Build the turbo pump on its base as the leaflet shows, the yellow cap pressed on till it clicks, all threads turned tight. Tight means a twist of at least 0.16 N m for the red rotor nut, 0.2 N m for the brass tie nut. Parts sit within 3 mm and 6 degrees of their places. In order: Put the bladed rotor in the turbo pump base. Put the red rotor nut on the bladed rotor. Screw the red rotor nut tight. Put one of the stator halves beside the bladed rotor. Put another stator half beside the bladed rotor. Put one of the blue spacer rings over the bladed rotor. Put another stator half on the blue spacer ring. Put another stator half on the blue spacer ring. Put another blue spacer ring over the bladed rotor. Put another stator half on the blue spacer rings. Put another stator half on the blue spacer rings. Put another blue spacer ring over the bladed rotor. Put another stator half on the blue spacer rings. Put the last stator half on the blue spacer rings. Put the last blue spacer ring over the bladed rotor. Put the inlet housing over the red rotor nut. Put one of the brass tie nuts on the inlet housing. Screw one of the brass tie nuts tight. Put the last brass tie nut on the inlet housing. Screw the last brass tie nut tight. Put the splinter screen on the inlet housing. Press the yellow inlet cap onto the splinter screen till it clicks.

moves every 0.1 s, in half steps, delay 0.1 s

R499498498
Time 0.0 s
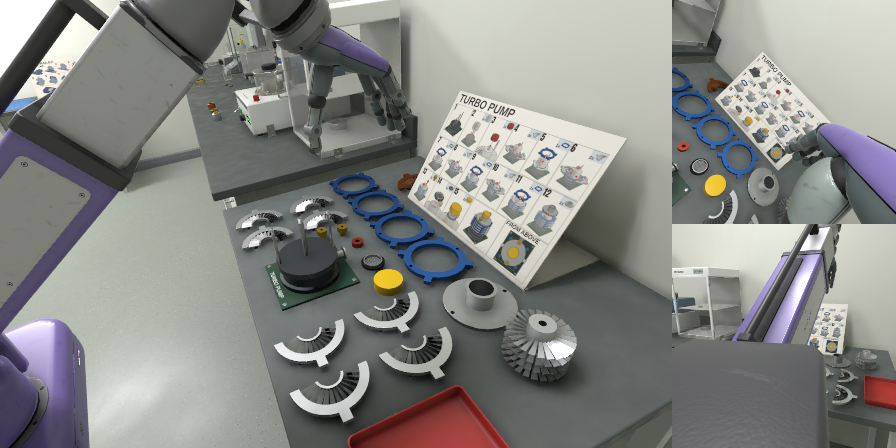C533 R501541368500600500584500554093t515490622i521603619m504605623r487605619l472601598e461506344

R499500498
hold
Re500500500
Re500498500
Re500498500
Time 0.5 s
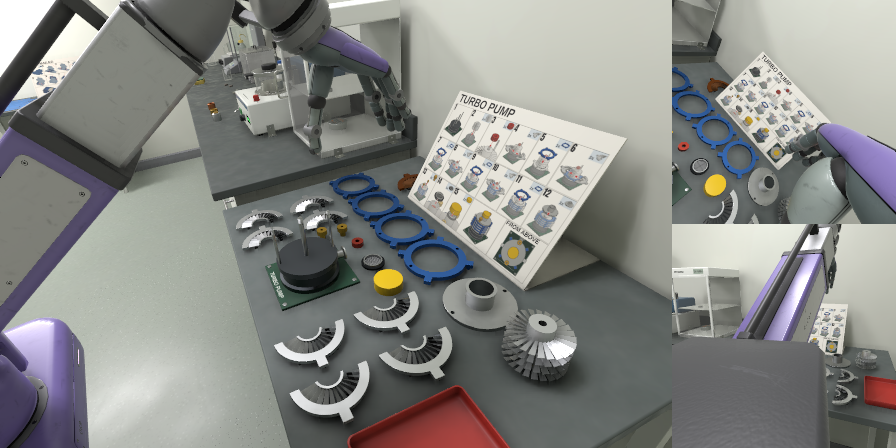C533 R501541368500600500584500554093t515490622i521603619m504605623r487605619l472601598e461506344

Re499498498
Re499498498
Re497496500
R499500498e497496500
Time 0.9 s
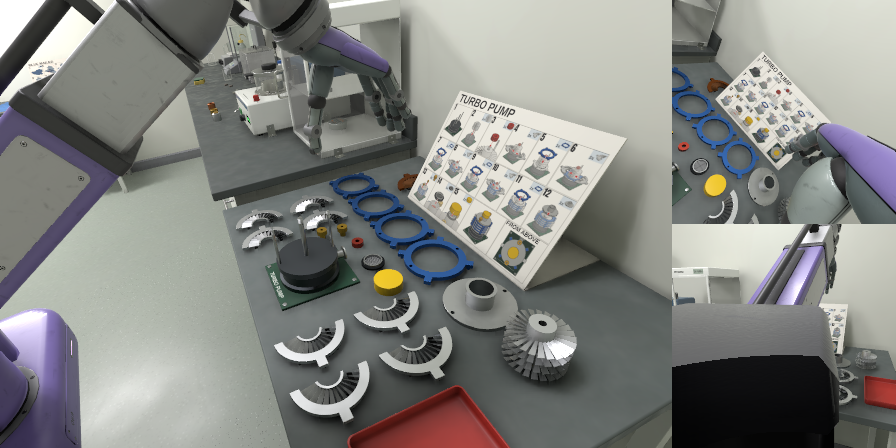C533 R501541368500600500584500554093t515490622i521603619m504605623r487605619l472601598e460505344

Re497496500
Re496494501
Re496494498
Re497494500
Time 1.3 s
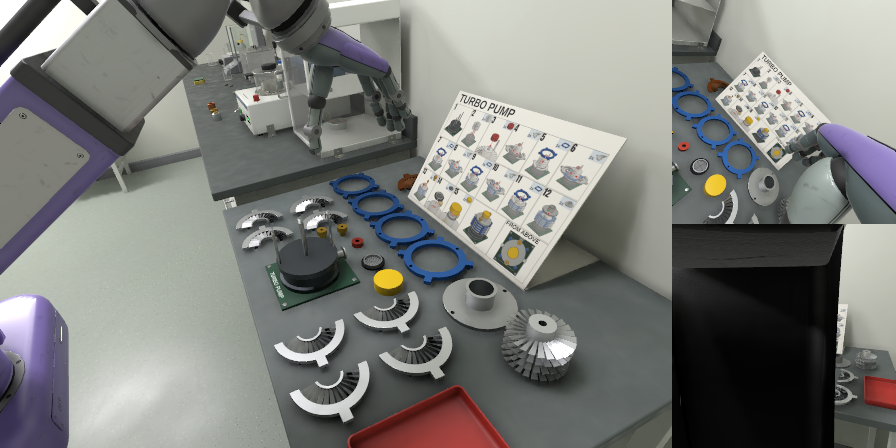C533 R501541368500600500584500554093t515490622i521603619m504605623r487605619l472601598e460504343

Re497494500
Re497492500
Re496492498
R499498498e497494500
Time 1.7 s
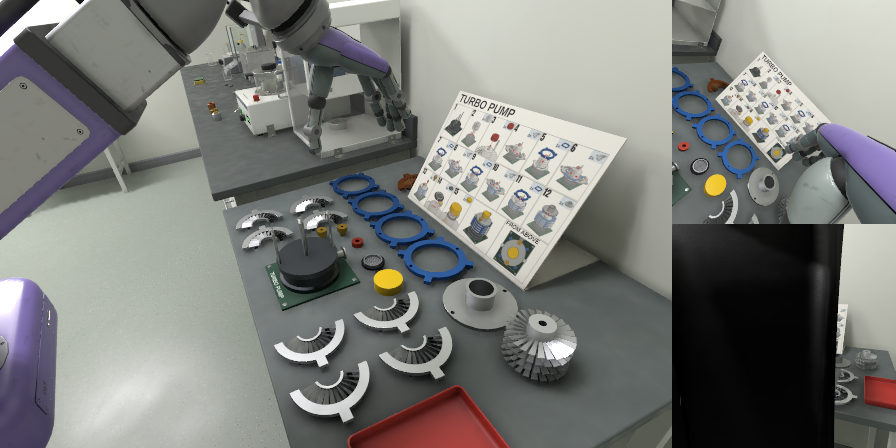C533 R501541368500600500584500554093t515490622i521603619m504605623r487605619l472601598e459503343

Re497494500
Re499496498
R500496500
Re500496500
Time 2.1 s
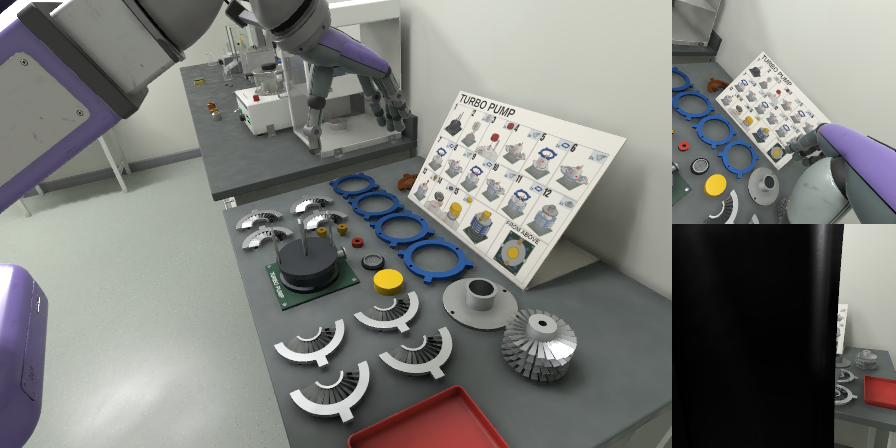C533 R501541368500600500584500554093t515490622i521603619m504605623r487605619l472601598e458502343

hold
hold
hold
hold
hold
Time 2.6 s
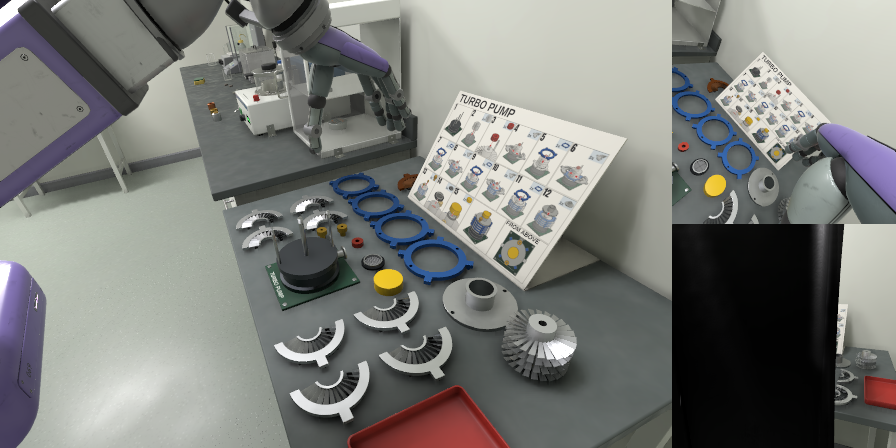C533 R501541368500600500584500554093t515490622i521603619m504605623r487605619l472601598e458501343

Ri501500500r500496501
Rm501500500r500473503l501488505
Ri502500500m502500500r501446490l504462505
Rm502500500r503438468l508441489
Rr504455457l509447470
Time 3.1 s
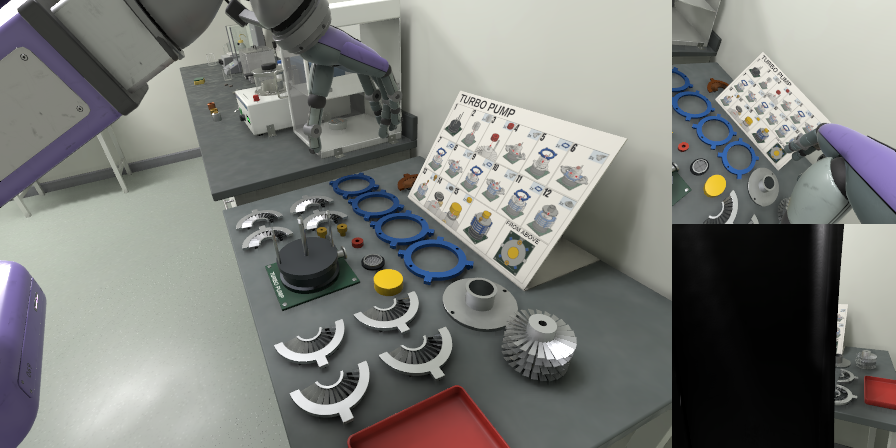C533 R501541368500600500584500554093t515490622i523603619m505605623r488564618l474576605e458501343

Rr502480472l507469469
Rr501495489l504490483
Rr500499497l502498496
R507500495500502500500t500503500i500498501m500497500r501499495l501499496
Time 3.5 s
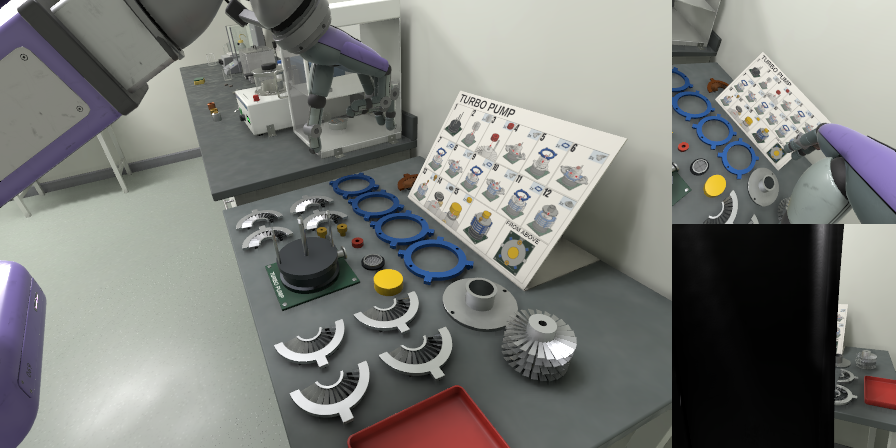C533 R501541368500600500584500554093t515490622i523603619m506605623r491533583l481533575e458501343

R524506486500510500500t500506500i500495502m500494500
R547518477500518500500t500509500i500492502m500491500
R567536467500526500500t500510500i500490503m500490500l501500499
R581552463500530500500t500511500i500491502m500489500
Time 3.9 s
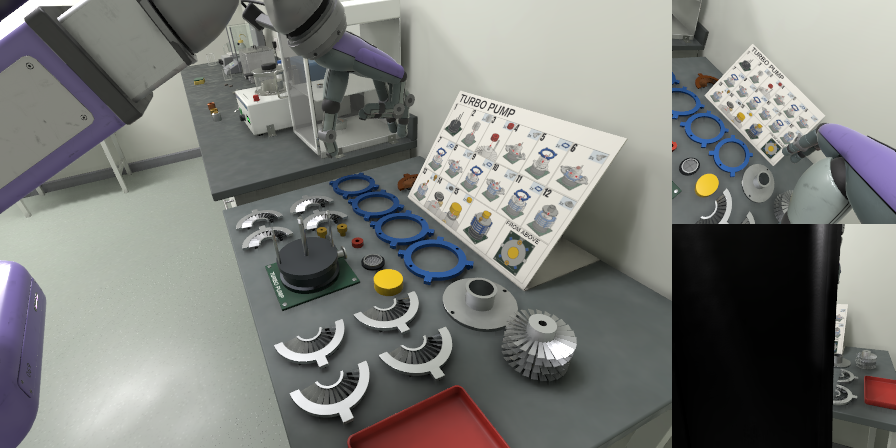C533 R506543366500600500587500549088t515496622i523599621m506599623r492532579l481532571e461503342

R586558459500532500500t500511500i500493502m500489500
R587560461500532497500t500510500i500492501m500495500
R588560458500532497500t500501500m500495500
R586560459499532498500t500499500m500496500
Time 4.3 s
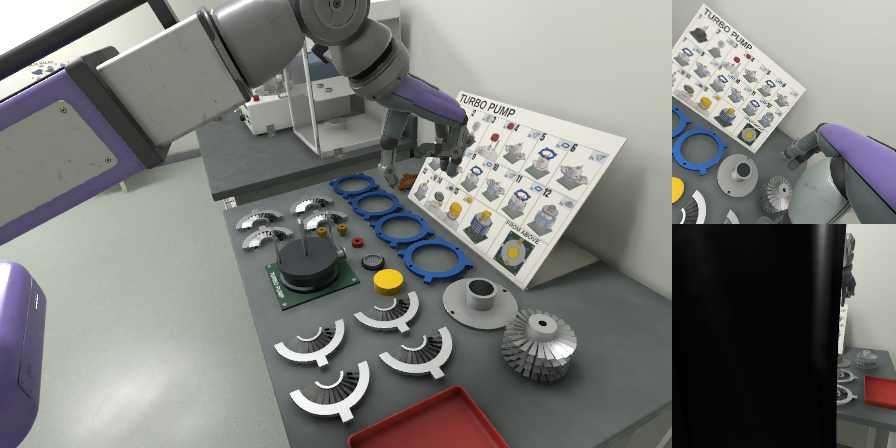C533 R522554359499600500596501530064t515509622i523588623m506587623r492532578l482532571e474511341

R588560458499534498500t500499500i500498500
R587558461499534498500t500503500
R587558461499534498500t500502500i500501500m500498500
R587558461499532498500t500514499i500495500m500493499r500499497l501500498
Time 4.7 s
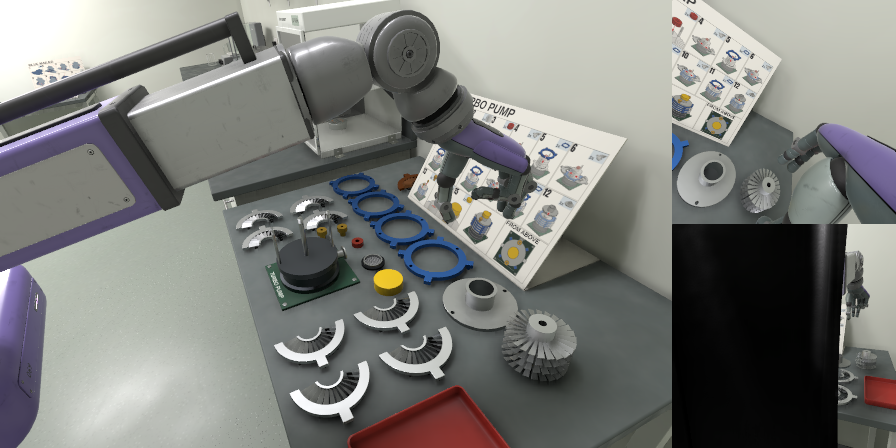C533 R542567350499600501600501505058t515510622i523583623m506583623r492532578l482532571e488520340

R586560459499532498500t500502500i501500500m501500500r500500499l501500500
R578556462498530497500t500506499i500499500m500498499r500500499
R566546468498526497500t500495500m500504500r499500501l500500501
R546530478500518497500i500501500
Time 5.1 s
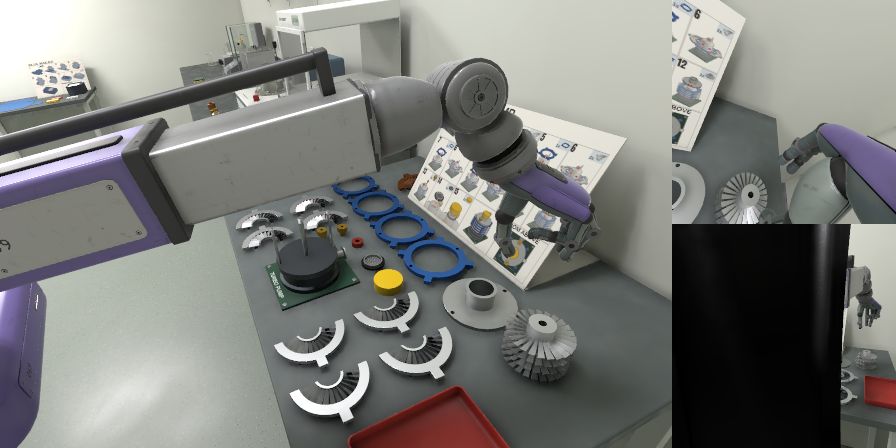C533 R558579343499600500599501485050t515517622i524582623m506580622r492532578l482532570e504530339

R524514488500510497500
hold
hold
hold
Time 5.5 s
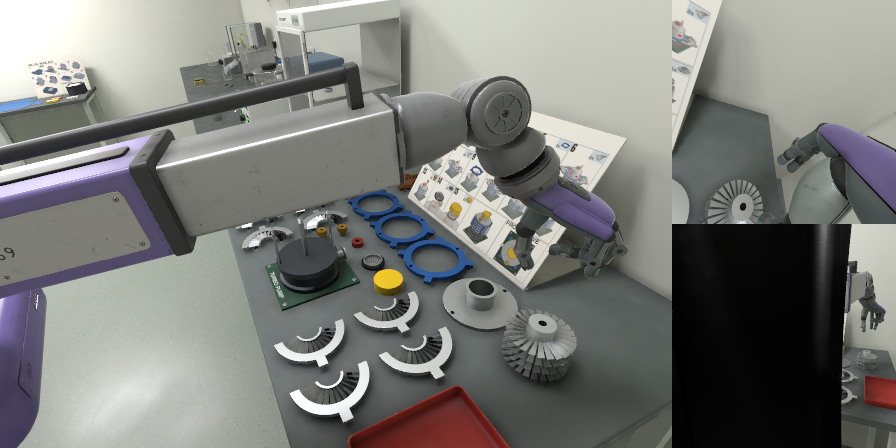C533 R563582341500600500598500478055t515513622i524583623m506583623r491531578l482532570e510534339

hold
hold
R498496497
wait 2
R497496500
hold
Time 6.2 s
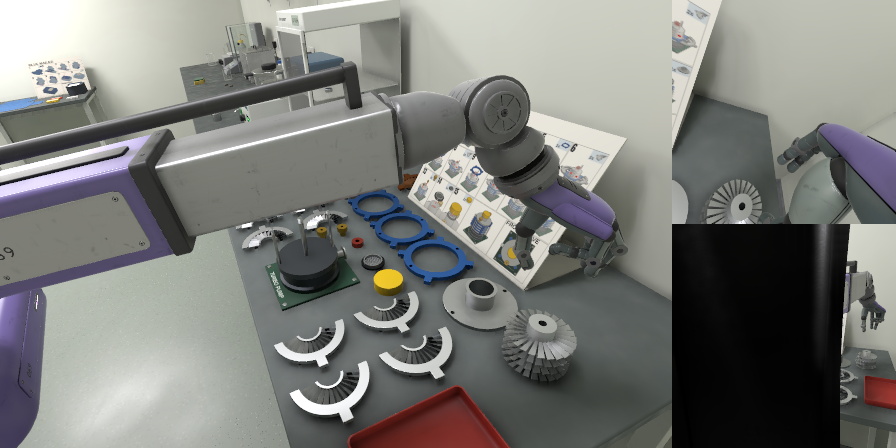C533 R563581341501600500598499478056t515513622i524583623m506583623r491531578l482532570e510533339

hold
R499518498
R499540498
R500570497
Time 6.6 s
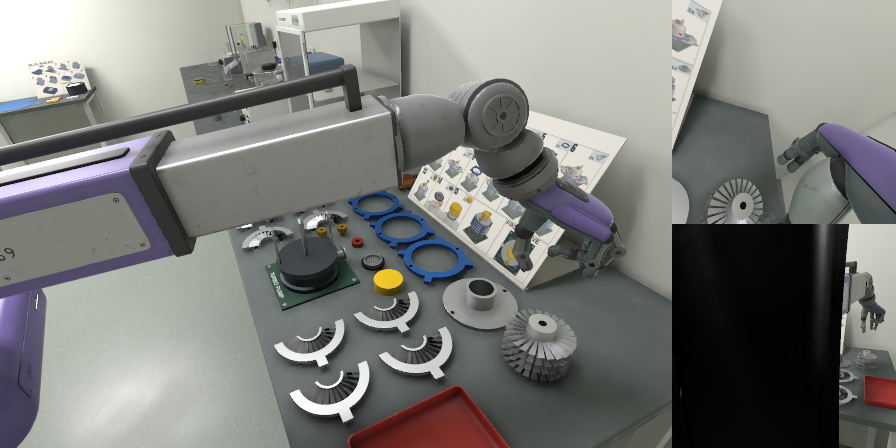C533 R562583341501600500598500478056t515513622i524583623m506583623r491531578l482532570e509534339

R499588498
R499586498
R499566498500500500500
R498536497
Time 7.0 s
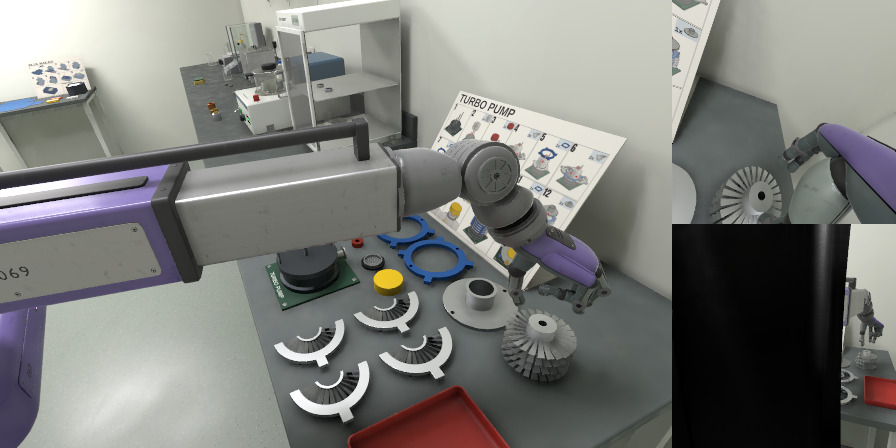C533 R563599341500600500598500478056t515512622i524583623m506583623r491531578l482532570e510547339

hold
hold
hold
R498498501
R500502500
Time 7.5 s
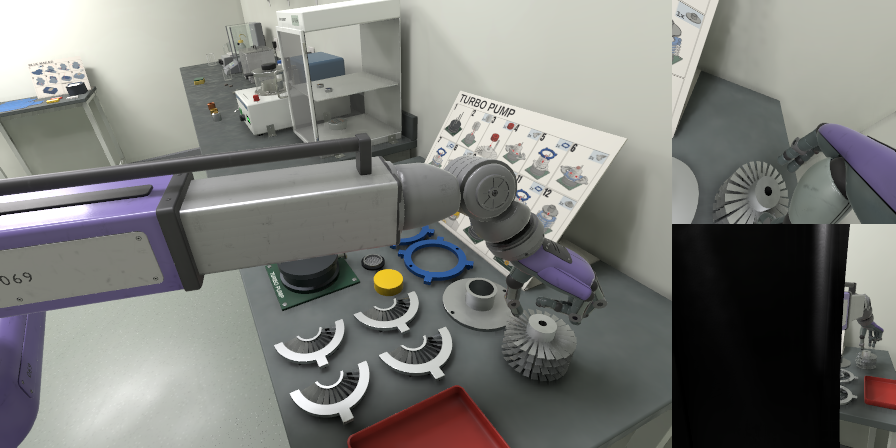C533 R563603340500600500598500478056t515512622i524583623m506583623r491531578l482532570e510551338

R500508500
R500510500
R497510500
R497510500
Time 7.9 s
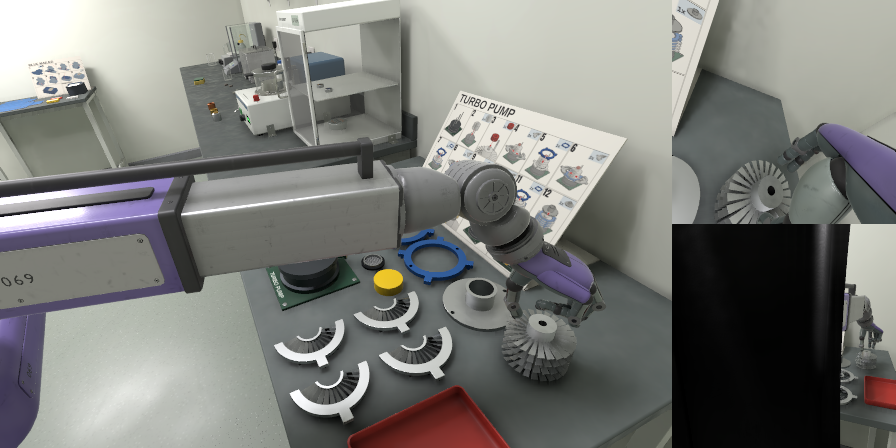C533 R563604341500600500598500478056t515512622i524583623m506583623r491531578l482532570e510553339

R499510498
R500510500
R499510498
R497508500
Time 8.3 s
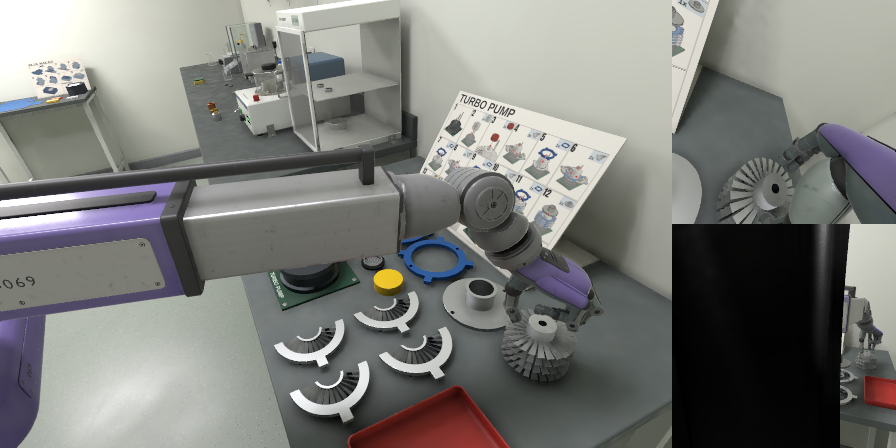C533 R563607341500600500598500478056t515512622i524583623m506583623r491531578l482532570e510555339

R499508498
R499506498
R499506498
R497506500
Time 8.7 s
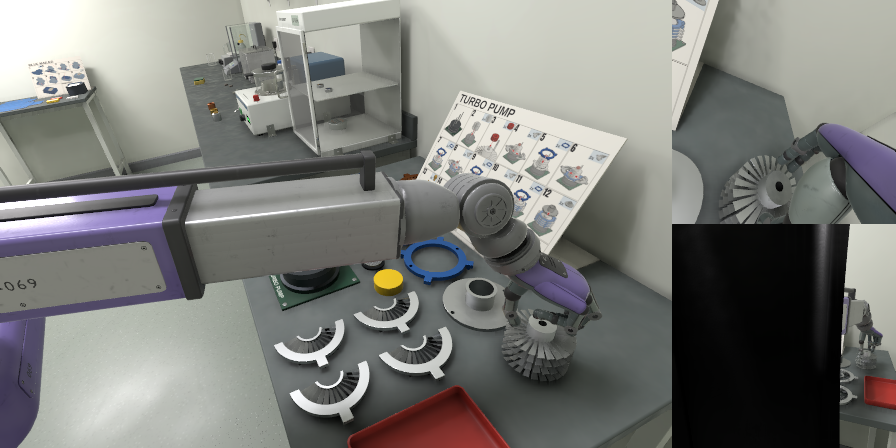C533 R563609341500600500598500478056t515512622i524583623m506583623r491531578l482532570e510556339

R497508500
R499508498
R499506498
R500506500
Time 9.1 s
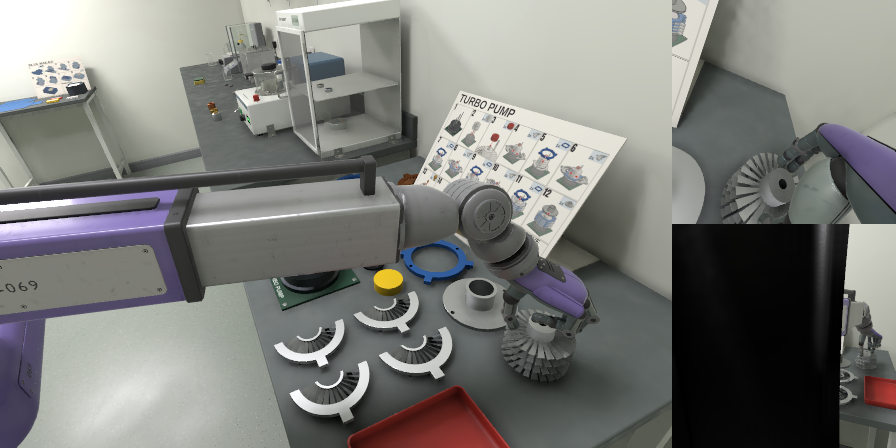C533 R563610341500600500598500478056t515512622i524583623m506583623r491531578l482532570e510558339

R498506501
R499498498
hold
hold
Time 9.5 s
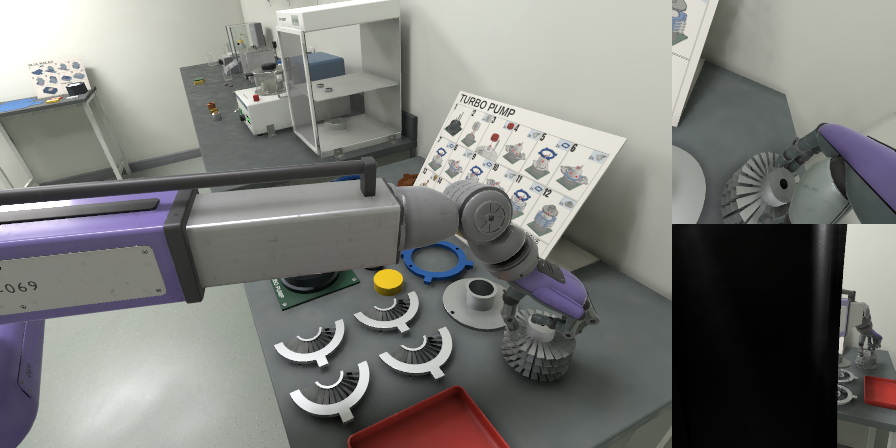C533 R563611341500600500598500478056t515512622i524583623m506583623r491531578l482532570e510558339

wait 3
R498496501500500503500t500502500i500501499m500498500
R498494501t500504500i500498499m500495500
Rt500504500i500497500
Rt500503500i500494500m500495500
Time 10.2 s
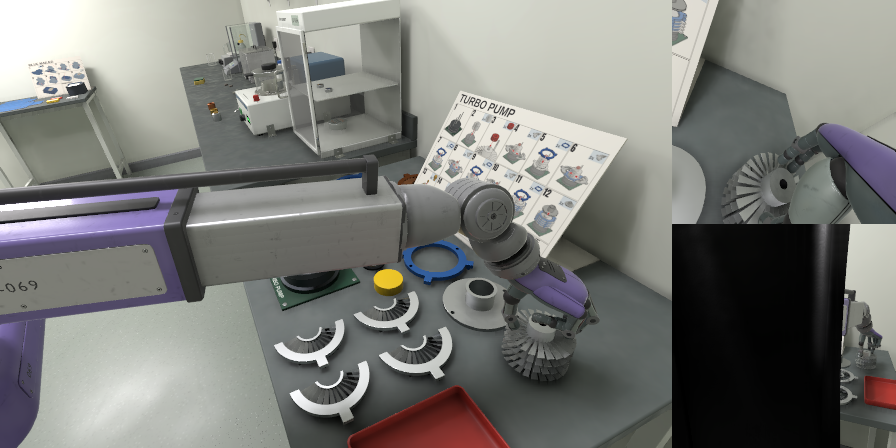C533 R563610341499600500598501479053t515514622i524583623m506581623r491531578l482532570e510558339

Ri500493500m500496500
Rt500501500m500496500
Rt500502500i500495500m500496500
Ri500496500m500496500
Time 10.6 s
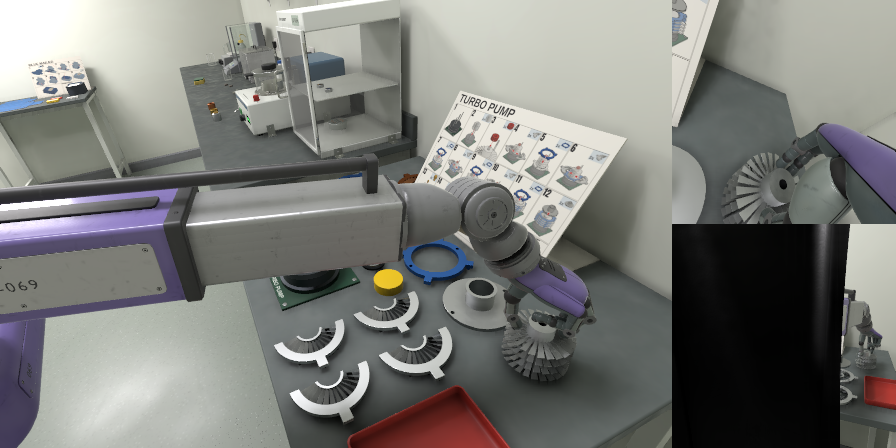C533 R563610341499600500598501478044t515517622i524576623m506576623r491531578l482532570e510557339

Rt500503500m500496500
Rt500504500i500497500m500496500
Rt500504500i500497500m500496500
Rt499505500i500497500m500501500
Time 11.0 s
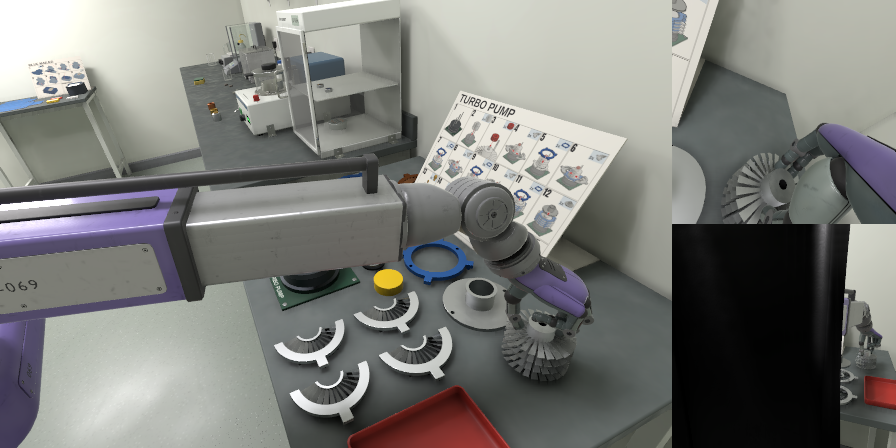C533 R563610341499600500598501478037t516520622i524572623m506571623r491531578l482532570e510557339

Rt499505500i500497500
Rt500505500i500497500
Rt500505500i500501500
Rt501508498i499496499m500495499r500500499
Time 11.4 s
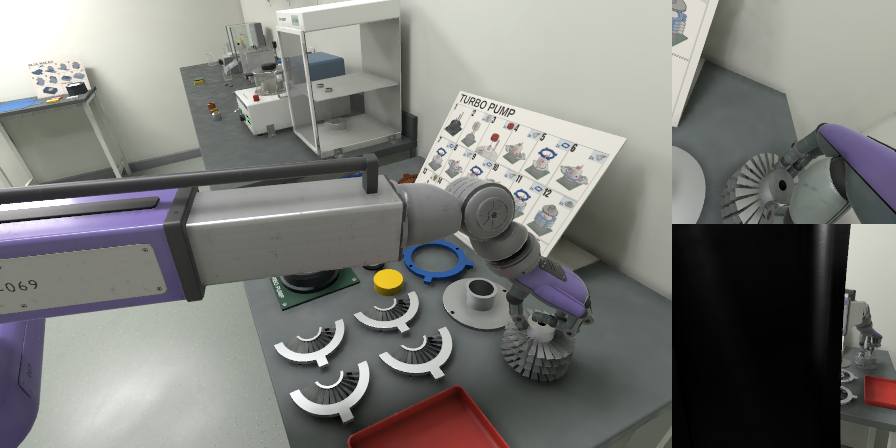C533 R563610341499600500598501478031t515525622i524570623m506572623r491531578l482532570e510557339

Rt503524491i498486497m500487496r500499496l501500497
Rt505538481i497477494m499479492l502499496
Rt505537481i497477494r500499496
Rt504530487i498480495m500484494r500499496l502500496
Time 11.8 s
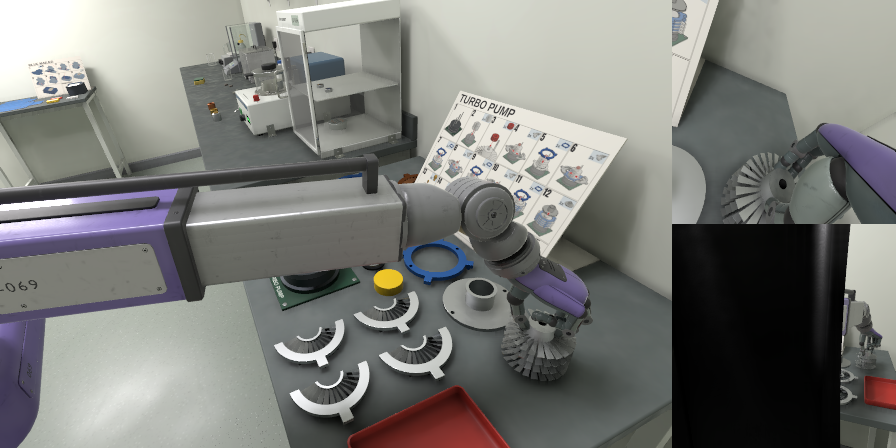C533 R563610341499600500598501478026t515528621i524569623m506569622r491531576l482532568e510557339

Rt503529488m500485495r500499496l502500496
Rr500499496l501499496
Rt503529487i497481495r500499496l501499496
hold
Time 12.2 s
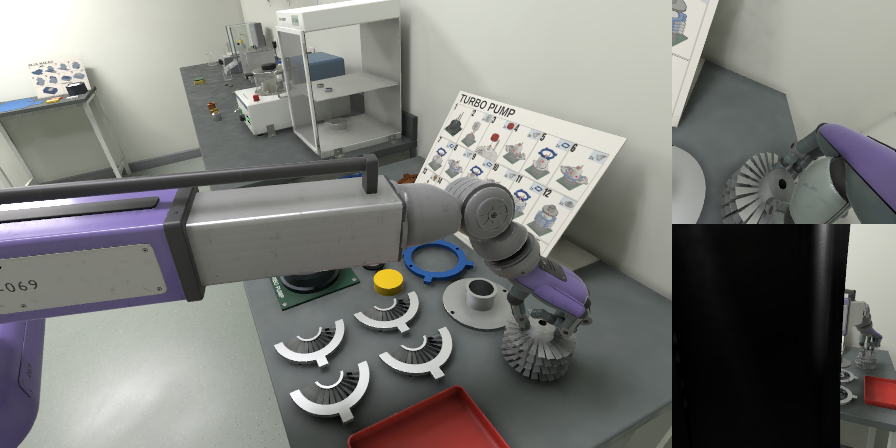C533 R563610341499600500598501478026t515528622i524569623m505568622r491529572l483531562e510557339

Rr500499496l501500497
R499486498r500499496
R499466498
R499446498t504531486i497480495m501485494r500500496l500501499
R498434501l500501499
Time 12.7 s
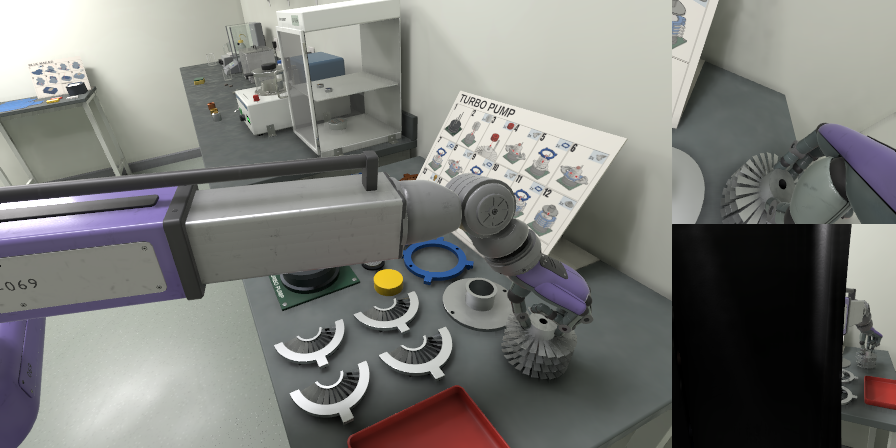C533 R563608341499600500598501478026t515528622i524569623m505568623r492528568l484530558e510556339

R497436500t505535482i497477493m500482492
R499440498t505539479i497475492m499480491r500500497
R499456498t506540477i497474491m499479490
Rt506540478m500480491r500501497
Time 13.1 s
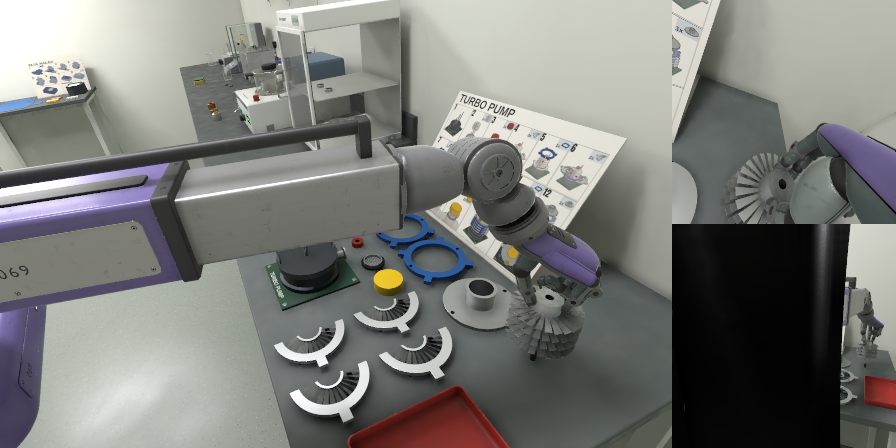C533 R563596341499600500598501478025t515528622i523569623m505568622r492528565l483531557e510546339

R497492500
hold
hold
B499503500
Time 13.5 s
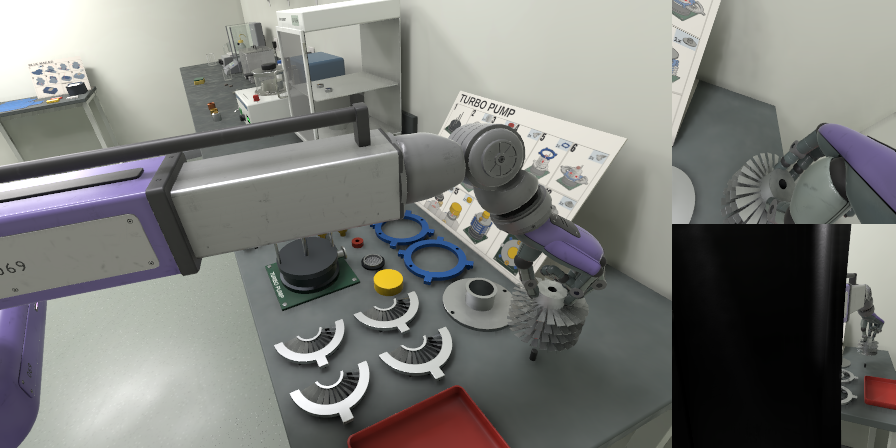C533 R563594341499600500598501478025t515528622i523569623m504568622r492529564l483531556e510543339

B498511500
B495524500
B492536500
B490546500
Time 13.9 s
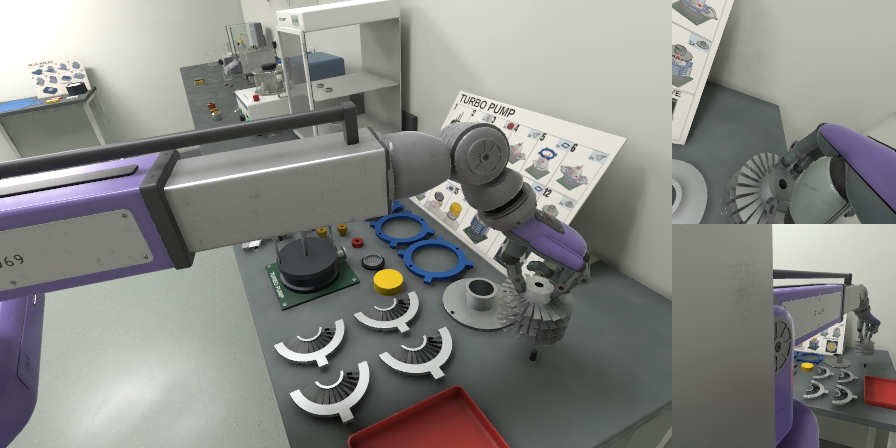C533 R558594345499600500598501478025t515528622i523569623m504568622r492529564l483531556e507543342

B489554501
B488560501
R498496501 B487564501
B486564500
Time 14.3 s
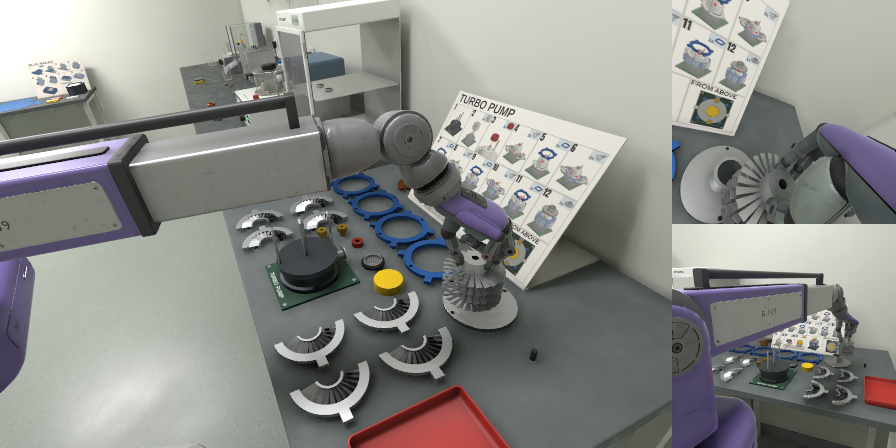C533 R541594363499600500598501479025t515528622i523569623m504568622r492529564l483531556e491543359

B487560500
Rt505540478 B488556500
B490548501
B492538501
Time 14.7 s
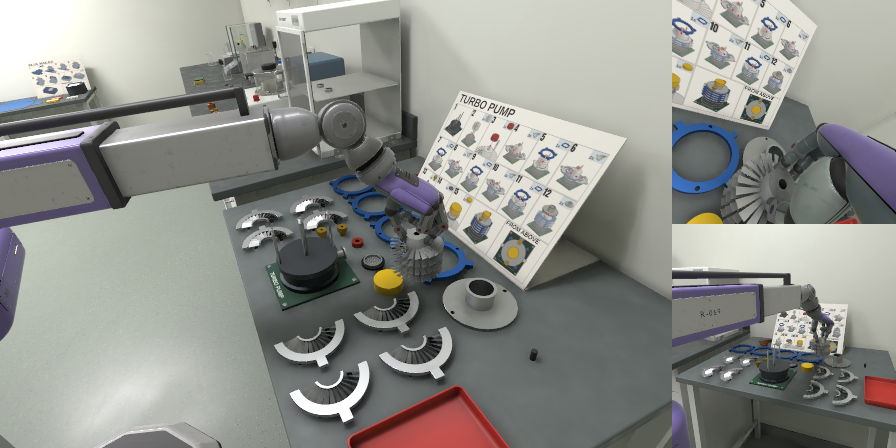C533 R523594382499600500598501479025t514528622i523569623m504568622r492529564l483531556e473543378

B495527500
B497515500
hold
hold
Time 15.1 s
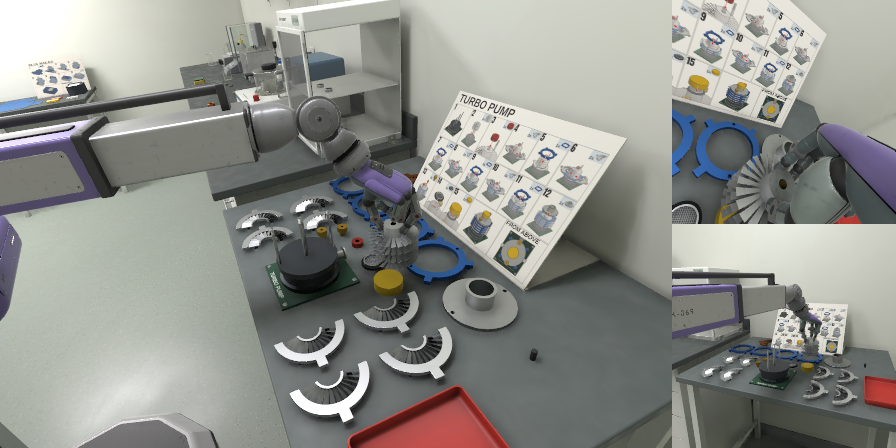C533 R516594389499600500598501479025t514528622i523569623m504568622r492529564l483531556e464543387

hold
hold
R496464501
R488434501
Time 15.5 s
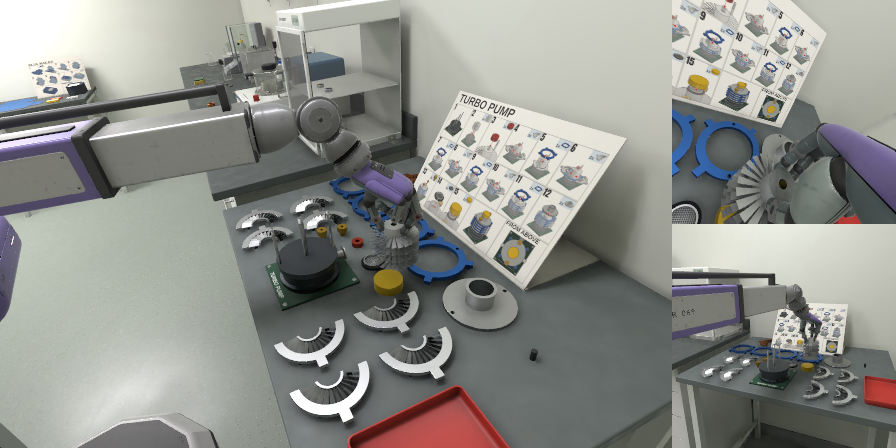C533 R516593389499600500598501479025t514528622i523569623m504568622r492529564l483531556e464543387

R469410507
R444410515500498500500
R417422521500496500500
R399440527500494500500
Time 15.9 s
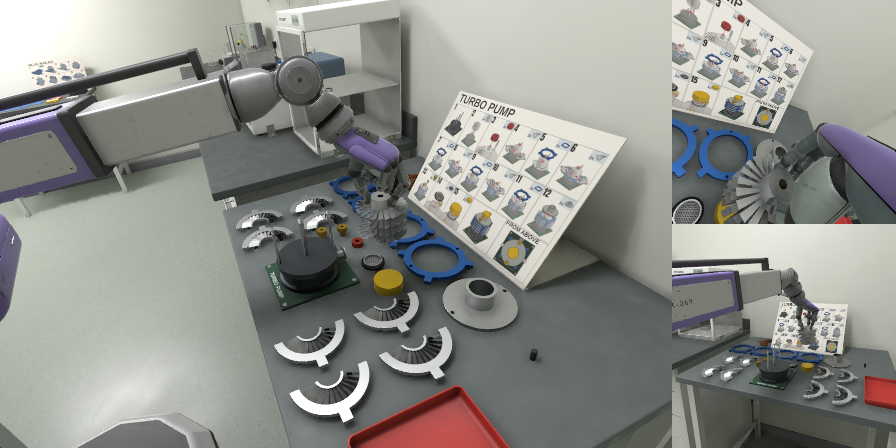C533 R509577391499600500598501479025t514528622i523569623m504568622r492529564l483531556e459531388

R390456531
R386464533500496500500
R386472533501494502500
R390482531501494502500
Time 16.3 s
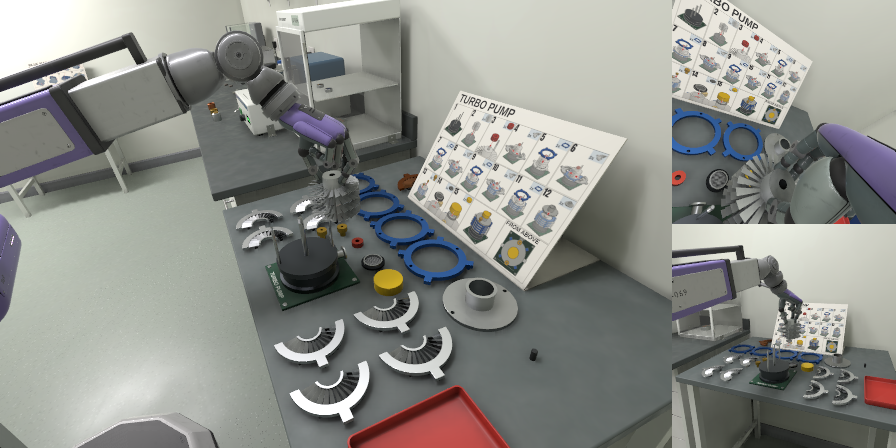C533 R488569397500600500598500482025t514528622i523569623m504568622r492529564l483531556e439524391

R412506525500494503500
R440524515
R471522508
hold
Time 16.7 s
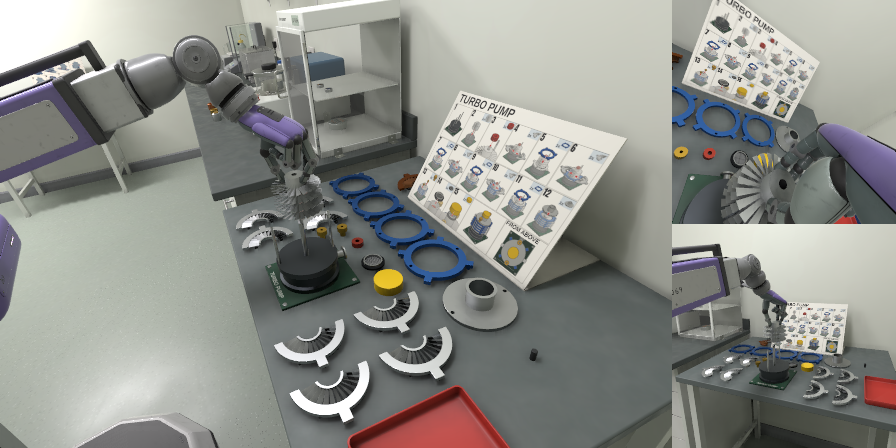C533 R473571401500600499599500486025t514528622i523569623m504568622r492529564l483531556e422524394

R497500500
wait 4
R500498500
hold
hold
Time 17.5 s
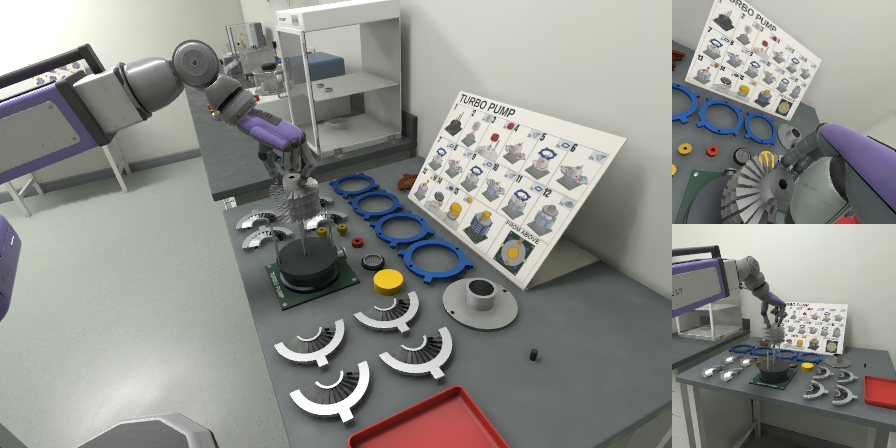C533 R472571401499600500599501486025t514528622i523569623m504568622r492529564l483531556e421526394

R499498498
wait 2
R499498498502498499500
R499500498502498496500
R499502498t505539478i497473491m501480491
R499506498
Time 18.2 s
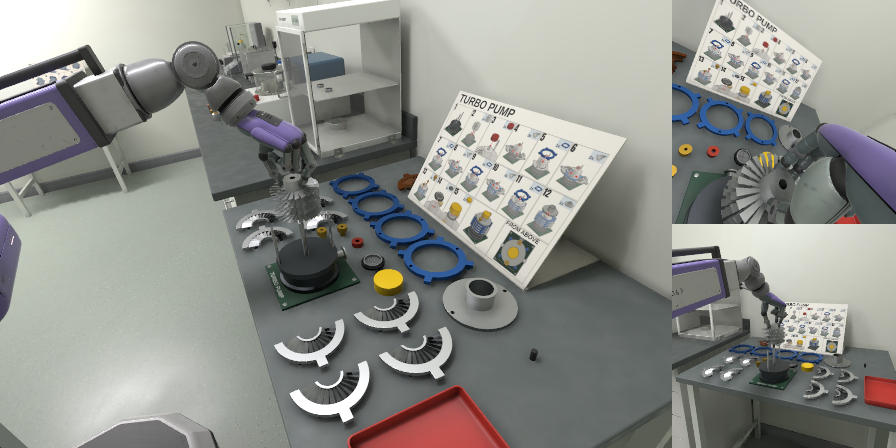C533 R472572402500600500599500486025t514528622i523569623m504568622r492529564l483531556e421526394

R499508498
R499510498
R499510498
R499510498
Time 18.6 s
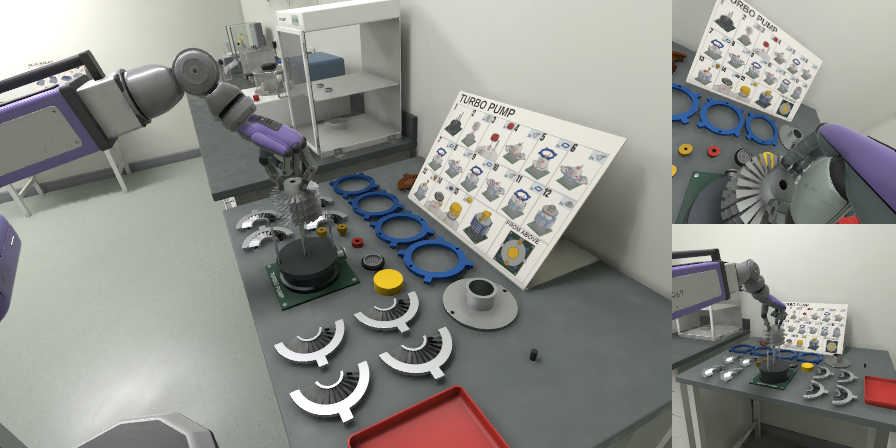C533 R472574401501600500599499487025t513528621i523568623m505568622r492529564l483531556e420528394

R499510498
R499510498
R499508498
R499496498
